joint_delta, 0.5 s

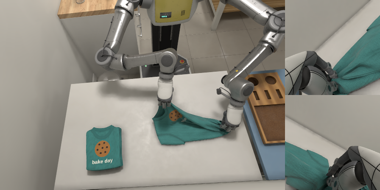R joints 63 40 -54 114 39 -105 86, 669 -115 155, 1 0 -100, 96 -27 1, 0, tips 19 50 131, 25 61 135, 7 57 134, -11 54 132. L joints 77 50 -91 90 53 -44 63, 777 178 35, 0 0 -100, -97 23 0, 0, tips 19 -52 131, 27 -63 136, 6 -61 134, -11 -56 131. Torso joints 650. Base. Camera 1007 -203 938, -45 -3 -89, 9 99 -8

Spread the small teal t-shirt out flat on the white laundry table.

R505513453535508497565500t504535479i495473487m499490495r500499500 L497503499505498505496500t504467479i493527487m499512494 T501 B500500500
